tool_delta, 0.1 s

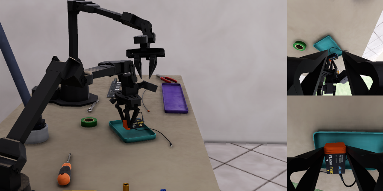R -47 484 1325, 5 100 -2, -44 4 90, 39. L 12 361 1527, -1 90 -44, 97 -9 -22, 30. Camera 538, 0 28 96, 100 -2 0

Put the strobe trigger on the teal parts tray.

R500502502499500500490
